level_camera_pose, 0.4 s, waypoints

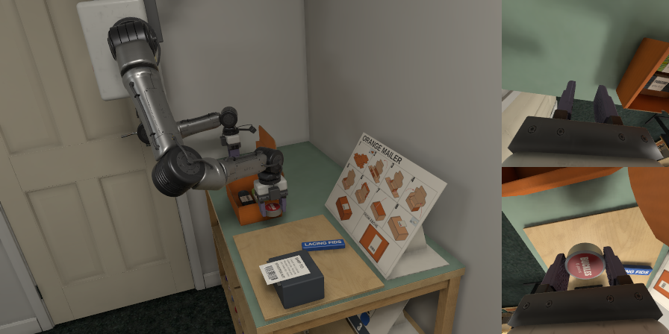R 6 621 1033, 0 100 0, 97 0 26, 56. L -135 603 1468, 0 100 0, 26 0 -97, 32. Base. Camera 727, -4 41 91, 99 10 0
R501655508500600500597500526056 L466651617500600500526500403032 B500500500

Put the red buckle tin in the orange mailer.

R491655528500600500597500525052 L466651617500600501526501403032
